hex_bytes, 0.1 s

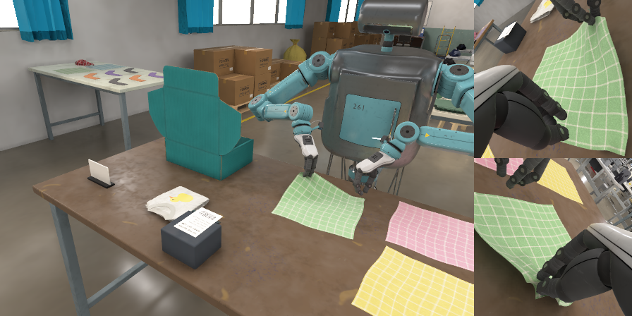R 270 521 1026, 0 100 -3, 11 -3 -99, 0, tips 16 39 125, 24 51 126, 5 48 126. L 433 524 923, -1 100 -1, 96 2 28, 7, tips 14 -36 125, 23 -58 128, 4 -58 126. Base. Camera 1395, 1 42 91, 100 -3 0

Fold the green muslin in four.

800800800800800800FFF80080080080080080080080080082F80C8237FF7F380363F8098197FD7DC7EB8057FF8157F4800800800
